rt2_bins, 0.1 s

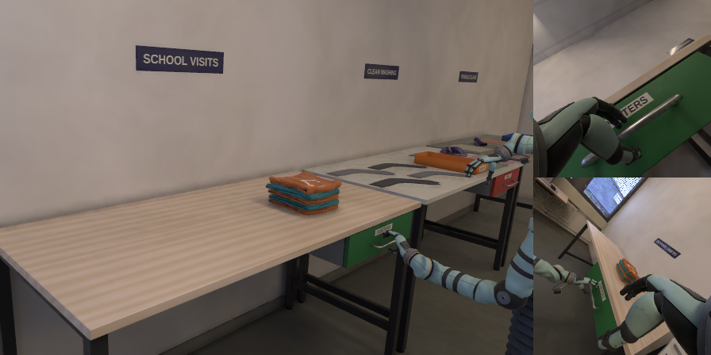R 466 -148 963, 20 24 -95, 63 71 31, 70, tips 12 -2 105, 18 81 106, 4 80 105. L 661 122 701, 87 -29 -39, -41 0 -91, 42, tips 13 -12 104, 18 -67 105, 3 -67 105. Base. Camera -149 1637 1336, 68 -69 -24, -70 -71 5

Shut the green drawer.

0 128 128 128 128 128 128 36 128 128 128 128 128 128 128 128 128 124 129 130 128 128 128 120 128 128 128 128 128 128 128 128 128 128 128 128
